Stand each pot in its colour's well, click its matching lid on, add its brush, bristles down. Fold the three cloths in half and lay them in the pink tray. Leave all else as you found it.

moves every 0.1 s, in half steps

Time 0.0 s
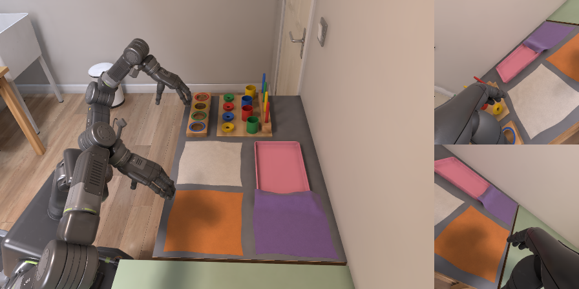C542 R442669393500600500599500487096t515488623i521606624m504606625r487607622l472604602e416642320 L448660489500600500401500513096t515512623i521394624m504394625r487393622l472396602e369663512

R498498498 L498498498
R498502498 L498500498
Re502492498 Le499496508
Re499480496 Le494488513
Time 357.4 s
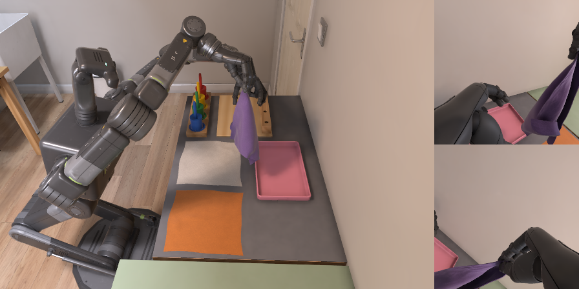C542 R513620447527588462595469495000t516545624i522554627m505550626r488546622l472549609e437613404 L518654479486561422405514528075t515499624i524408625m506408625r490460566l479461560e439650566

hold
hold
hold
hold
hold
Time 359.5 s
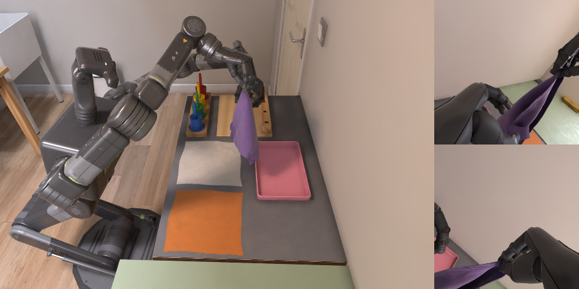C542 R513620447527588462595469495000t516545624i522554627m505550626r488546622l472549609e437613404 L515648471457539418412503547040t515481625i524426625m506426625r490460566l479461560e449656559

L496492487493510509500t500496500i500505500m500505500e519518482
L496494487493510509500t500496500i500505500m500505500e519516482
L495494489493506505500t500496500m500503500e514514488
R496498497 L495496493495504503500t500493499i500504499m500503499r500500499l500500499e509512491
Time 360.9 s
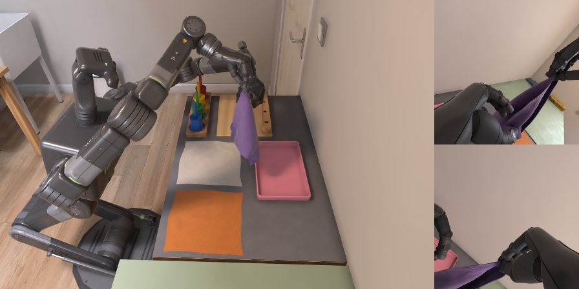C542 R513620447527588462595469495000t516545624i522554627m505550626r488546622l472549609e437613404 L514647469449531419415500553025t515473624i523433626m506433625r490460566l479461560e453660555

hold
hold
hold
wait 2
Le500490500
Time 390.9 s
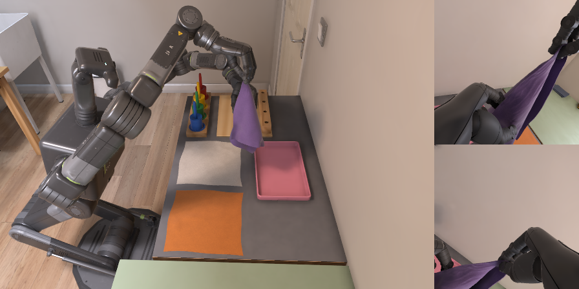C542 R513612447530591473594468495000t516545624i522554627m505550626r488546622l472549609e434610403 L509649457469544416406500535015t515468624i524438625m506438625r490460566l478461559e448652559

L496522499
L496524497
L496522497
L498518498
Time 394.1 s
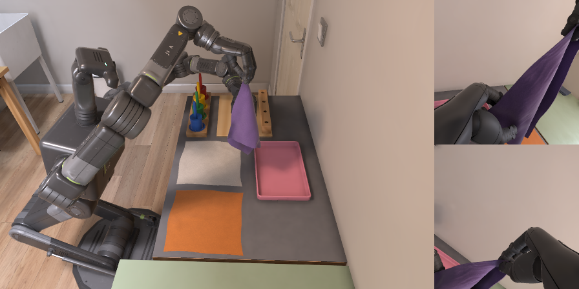C542 R513612447530591473594468495000t516545624i522554627m505550626r488546622l472549609e434610403 L509656457469544416406500535015t515468624i524438625m506438625r490459566l478461559e448656560

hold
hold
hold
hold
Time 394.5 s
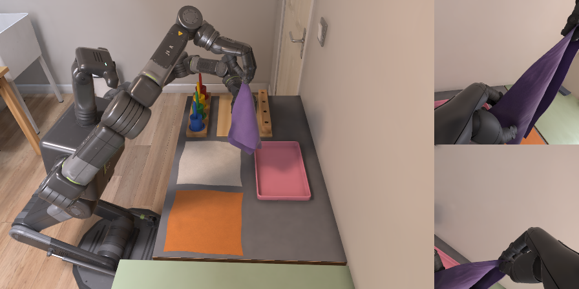C542 R513612447530591473594468495000t516545624i522554627m505550626r488546622l472549609e434610403 L509656457469544416406500535015t515468624i524438625m506438625r490459566l478461559e448656560

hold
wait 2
L502500500500502500500
L505502505500506500500
L507504507498508500500
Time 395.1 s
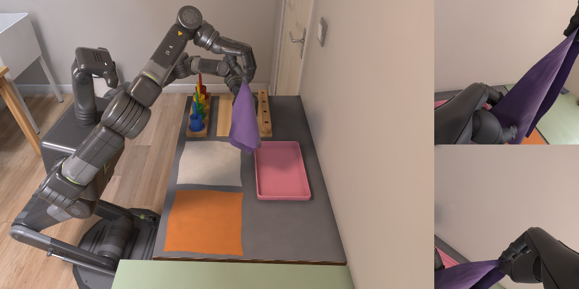C542 R513612447530591473594468495000t516545624i522554627m505550626r488546622l472549609e434610403 L510656458466544417407500537015t515468624i524438625m506438625r490459566l478461559e449657560

L509506509500508500500
L509504507500508500500
L507502507500508500500
L503502505
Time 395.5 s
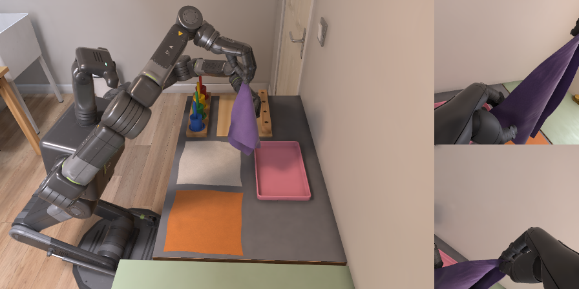C542 R513612447530591473594468495000t516545624i522554627m505550626r488546622l472549609e434610403 L512658460462544419409500542015t515468624i524438625m506438625r490459566l478461559e450659558

L502500502
L502500502
L502500502
hold
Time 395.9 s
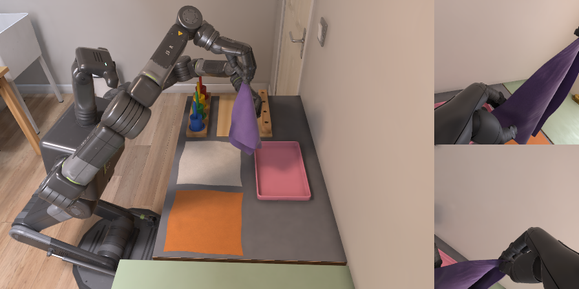C542 R513612447530591473594468495000t516545624i522554627m505550626r488546622l472549609e434610403 L513658461462544419409500543015t515468624i524438625m506438625r490459566l478461559e451660558

hold
hold
hold
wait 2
L502496502
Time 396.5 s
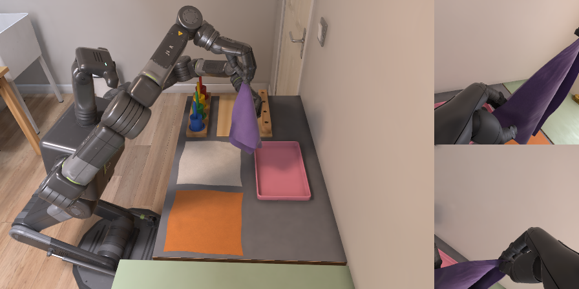C542 R513612447530591473594468495000t516545624i522554627m505550626r488546622l472549609e434610403 L513658461462544419409500542015t515468624i524438625m506438625r490459566l478461559e451660558

L505496507
L505496509
L505496509
L503496506
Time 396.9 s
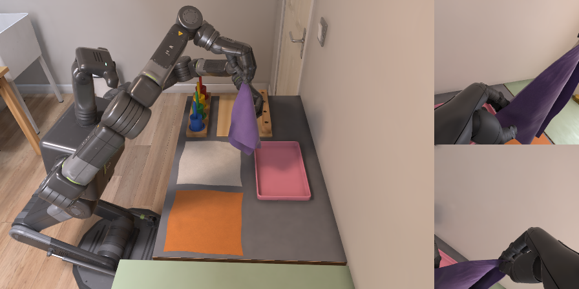C542 R513612447530591473594468495000t516545624i522554627m505550626r488546622l472549609e434610403 L515658463462544419409500542015t515468624i524438625m506438625r490459566l478461559e451660558

L501496504
hold
L500498500
Lt500497500i500502500m500502500
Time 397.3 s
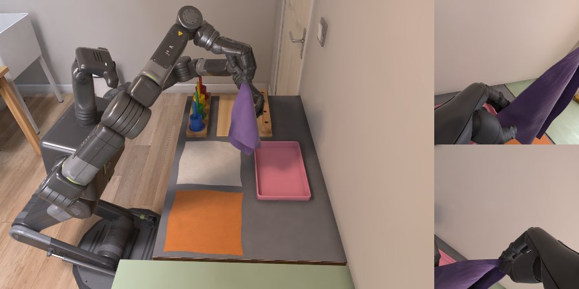C542 R513612447530591473594468495000t516545624i522554627m505550626r488546622l472549609e434610403 L516658464462544419409500542015t515468624i524438625m506438625r490459566l478461559e451660558

Lt500495500i500505500m500504500
L498496498t500495500m500504500
Lt500495500i500505500m500505500
Lt500495500i500505500m500505500
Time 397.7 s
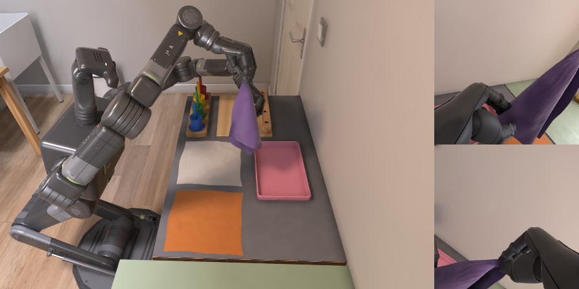C542 R513612447530591473594468495000t516545624i522554627m505550626r488546622l472549609e434610403 L516658464462544419409500542005t515463625i524443625m506442625r490459566l478461559e451660557

Lt500495500i500505500m500505500
Lt500495500i500506500m500505500
Lt500494500i500506500m500505500
Lt500493499i500507498m500506499
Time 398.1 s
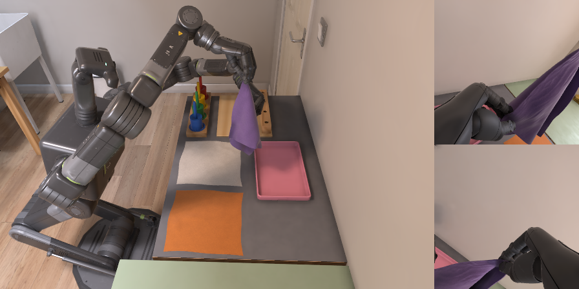C542 R513612447530591473594468495000t516545624i522554627m505550626r488546622l472549609e434610403 L516658464462544419409500542000t515461625i524447626m506447626r490459566l478461559e451660557

Lt500496499i499505499m500505499
Lt502484494i497509497m499508496r500500499l501500499
Lt503471487i494514494m498513492r500500497l501500497
Lt505462481i494518491m498517489
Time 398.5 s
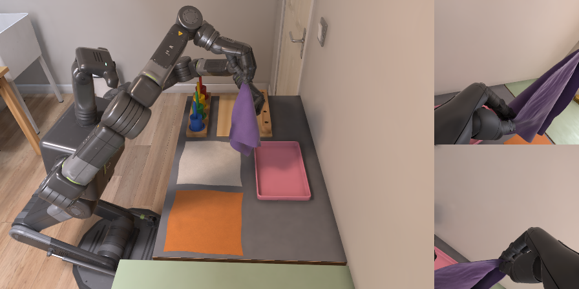C542 R513612447530591473594468495000t516545624i522554627m505550626r488546622l472549609e434610403 L516658464462544419409500542000t514460625i524449626m506449626r490460565l479461558e451660557

Lr500500497l501500497
Li496519491r500500497l501499498
Ll501499498
Lr500500497l500500498
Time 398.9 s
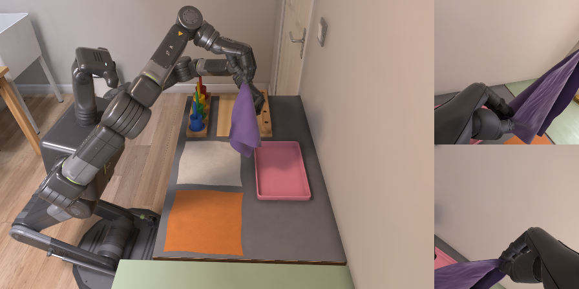C542 R513612447530591473594468495000t516545624i522554627m505550626r488546622l472549609e434610403 L516658464462544419409500542000t513458625i525450625m505449625r490460561l479460555e451660557

Lt506465483l500500498
Li493516493r500499497l500500498
Ll500499498
Lr500499498
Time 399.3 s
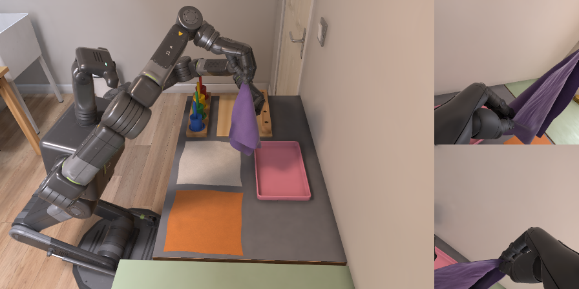C542 R513612447530591473594468495000t516545624i522554627m505550626r488546622l472549609e434610403 L516658464462544419409500542000t514457625i526452625m505449626r490459558l479460552e451660557

Lr499499498
Ll500499499
Lr500499499
Lr500498499
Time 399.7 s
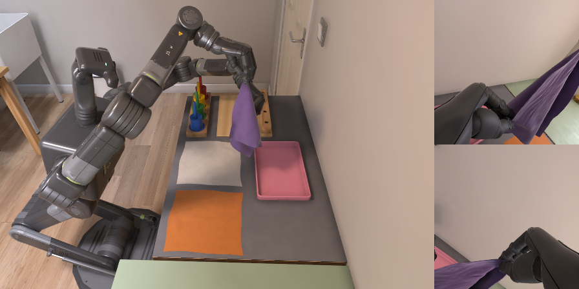C542 R513612447530591473594468495000t516545624i522554627m505550626r488546622l472549609e434610403 L516658464462544419409500542000t514457625i526452625m505449626r490458556l478459551e451660557

hold
hold
hold
hold
hold
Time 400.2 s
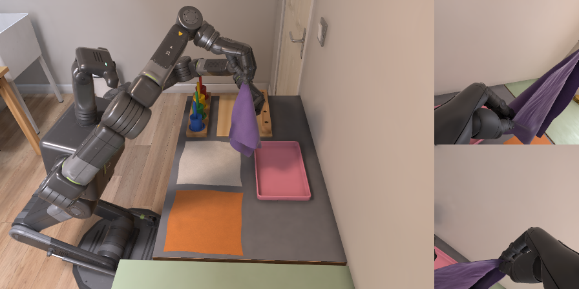C542 R513612447530591473594468495000t516545624i522554627m505550626r488546622l472549609e434610403 L516658464462544419409500542000t514457625i526452625m505449626r490457556l478458551e451660557

hold
hold
hold
hold
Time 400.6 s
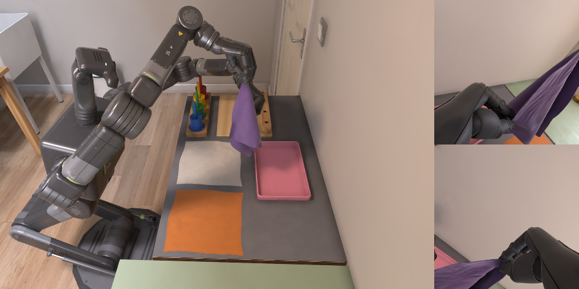C542 R513612447530591473594468495000t516545624i522554627m505550626r488546622l472549609e434610403 L516658464462544419409500542000t514457625i526452625m505449626r490457556l478458551e451660557

hold
hold
hold
hold
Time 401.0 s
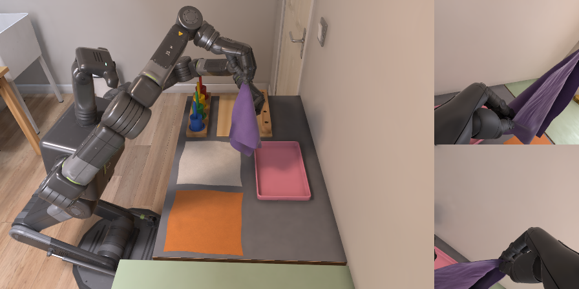C542 R513612447530591473594468495000t516545624i522554627m505550626r488546622l472549609e434610403 L516658464462544419409500542000t514457625i526452625m505449626r490457556l478458551e451660557

hold
hold
hold
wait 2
R497504492502498500500 L497502506506498497500
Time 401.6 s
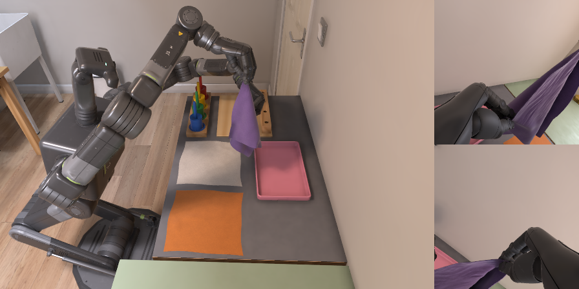C542 R513612447530591473594468495000t516545624i522554627m505550626r488546622l472549609e434610403 L516658464462544419409500542000t514457625i526452625m505449626r490457556l478458551e451660557

R498512486504498503500 L498502512515498492500
R499516482503496505500 L499502518519496491500e493478505
R499518482505496505500 L501502520519496491500e493478505
R499522482505496505500e508506469 L501500522522496489500e491478505
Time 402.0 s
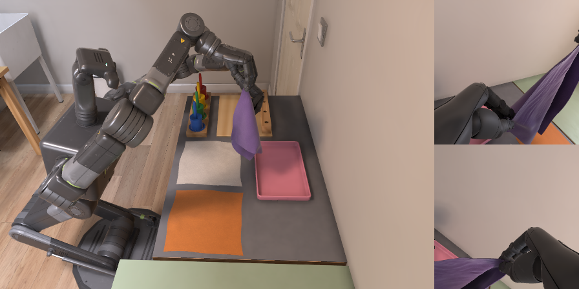C542 R513616444528593476595470496000t516545624i522554627m505550626r488546622l472549609e436612396 L516659468467555424408500540000t514457625i526452625m505449625r490457556l478458551e449656559

R499522482505496505500 L501500520524496489500
R497524479505496505500 L499498520524496489500
R499530480507494507500 L499500520524496487500
R501532480507494507500 L499498520526494487500
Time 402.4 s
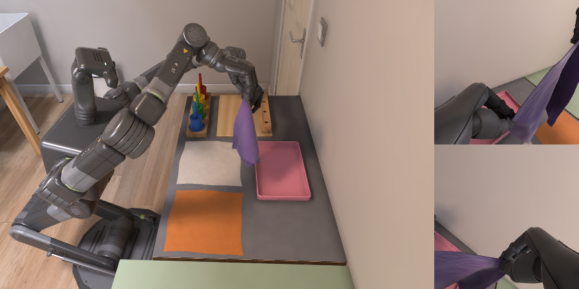C542 R514622441525595481597474499000t516545624i522554627m505550626r488546622l472549609e438613388 L517659473474570433407501537000t514457625i526452625m505449625r490457556l478458551e448652559

R501534480507494505500 L499496520526494487500
R501532482507496505500 L499494518526496487500
R500534484507496507500 L499494518528496488500m499516491
R500538484507494507500 L498492516528494486500
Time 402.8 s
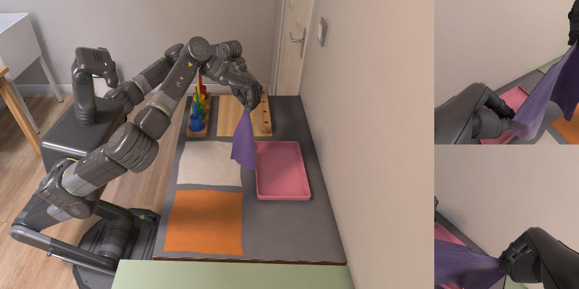C542 R514631438521597487598479502000t516545624i522554627m505550626r488546622l472549609e441618381 L518659478484585450406503534000t514457625i526452625m506450625r490457556l478458551e447647559

R500540484507494507500 L498492516526494486500
R502538486507494505500e508520473 L498490514526496487500e495472495
R502538488505494505500 L498490512526496487500
R502540488505496507500 L499490510526496487500
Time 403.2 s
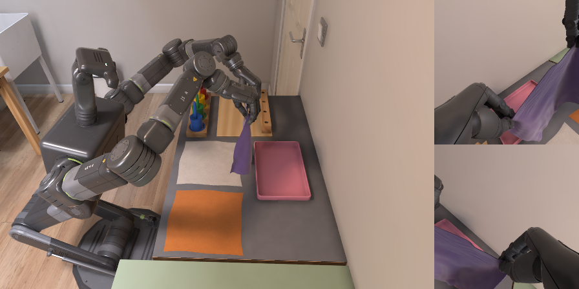C542 R515640436518598493598483505000t516545624i522554627m505550626r488546622l472549609e443622374 L519658482495594467405505531000t514457625i526452625m507450625r490457556l478458551e445642558

R501540490505496507500 L499490510526496487500
R503538490507496505500 L497490508524496489500
R503536492505494505500 L497490506524496489500
R503534492505496505500 L497490504522496489500
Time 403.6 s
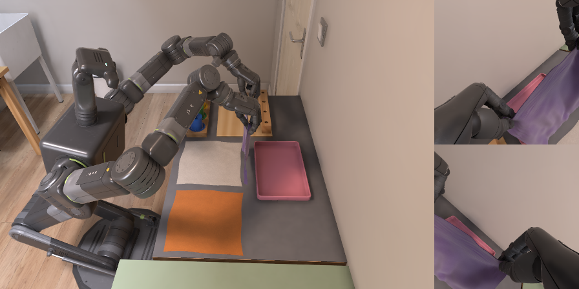C542 R516648436514599497599486508000t516545624i522554627m505550626r488546622l472549609e445628370 L519657484502598482405508529000t514457625i526452625m507450625r490457556l478458551e445637556

R503534494505496505500 L497490504520496489500i492515493
R503532494503496505500 L495490503519496491500
R501528496503496505500 L496492501517498492500
R501516494 L498494500511498495500
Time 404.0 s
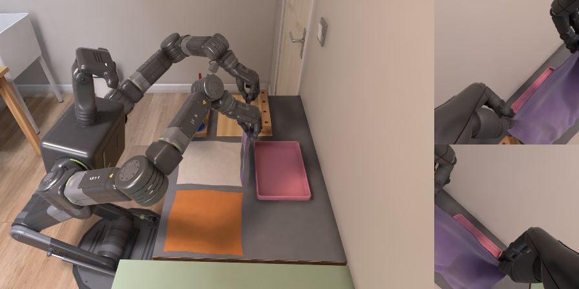C542 R516655436511599501599489510000t516545624i522554627m505550626r488546622l472549609e446632368 L519656485509599496404510528000t514457625i525451625m507450625r490457556l478458551e445634554

hold
R499500494 L498496502
hold
hold
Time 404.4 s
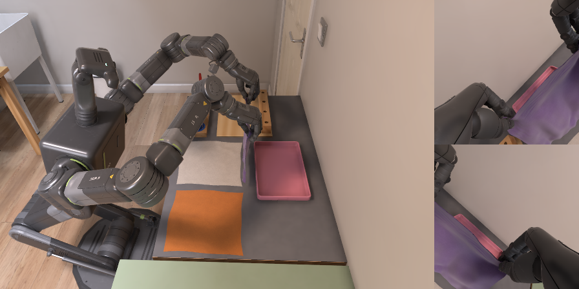C542 R516655436511599502599489511000t516545624i522554627m505550626r488546622l472549609e446633367 L519656485510599498404510527000t514457625i525451625m507450625r490457556l478458551e446634553

hold
hold
hold
hold
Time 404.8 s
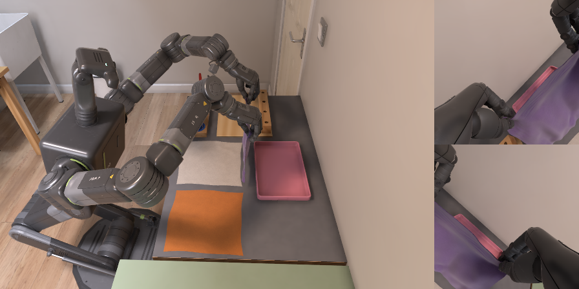C542 R516656436511599502599489511000t516545624i522554627m505550626r488546622l472549609e446633367 L519656485510599498404510527000t514457625i525451625m507450625r490457556l478458551e446634553

hold
hold
hold
hold
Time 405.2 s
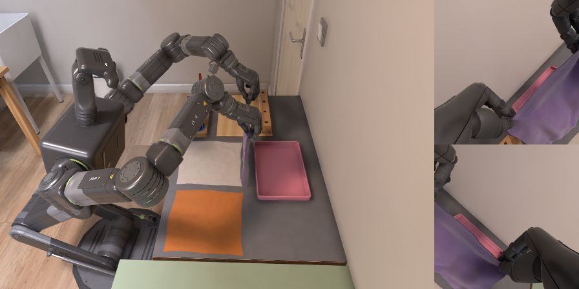C542 R516656436511599502599489511000t516545624i522554627m505550626r488546622l472549609e446633367 L519656485510599498404510527000t514457625i525451625m507450625r490457556l478458551e446634553

hold
hold
hold
hold
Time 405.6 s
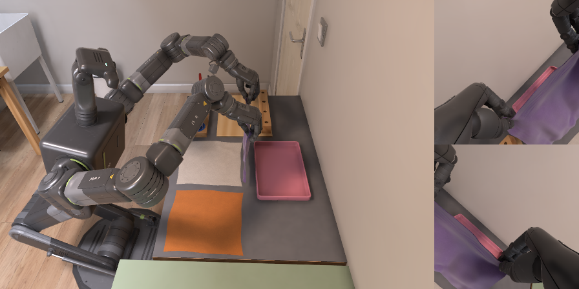C542 R516656436511599502599489511000t516545624i522554627m505550626r488546622l472549609e446633367 L519656485510599498404510527000t514457625i525451625m507450625r490457556l478458551e446634553

hold
hold
R503504492 L502502498
R510510489 L509508495498502498500
R518520488498502498500e504508501 L515518492
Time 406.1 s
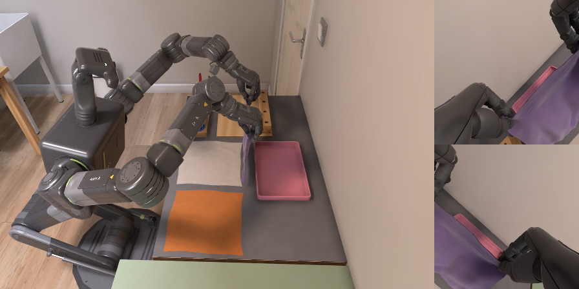C542 R517656436511599502599489511000t516545624i522554627m505550626r488546622l472549609e447634367 L520656485510599498404510527000t514457625i525451625m507450625r490457556l478458551e446634553

R524526487499502496500e505512497 L521524491498500498500e509506493
R528528486501500496500e507516495 L526526489499500496500
R528524486501500494500e506518497 L526520489497500494500e507504495
R530522488499500494500 L530520490497500494500e513514494
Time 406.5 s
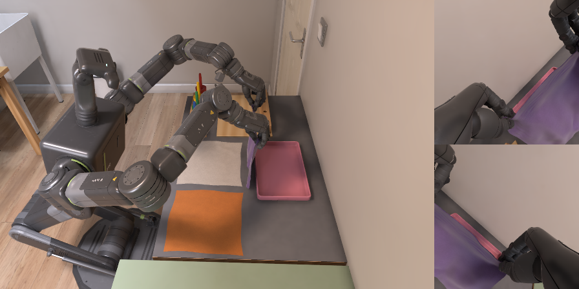C542 R523661434513599502599487510000t516545624i522554627m505550626r488546622l472549609e448636367 L525662483513599497405513527000t514457625i525451625m507450625r490457556l478458551e448635552

R532518490499500492500 L531516492497500492500
R536516491501500490500 L533516495497502492500
R536518491501500490500 L535512495497502492500
R536514491499500490500 L537510495497500490500
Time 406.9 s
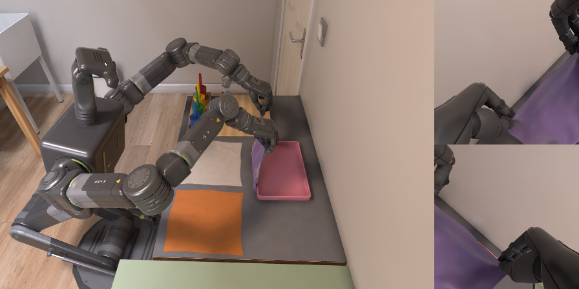C542 R531666433520598503597480510000t516545624i522553627m505550626r488546622l472549609e449640367 L534666481519598495406519527000t514457625i525451625m507450625r490457556l478458551e451638550

R536514491499502490500 L537510497495500489500
R535514493499502490500 L535512497495500489500
R537514493501500490500 L535512497495500489500
R537514493501500490500 L535512497497500490500
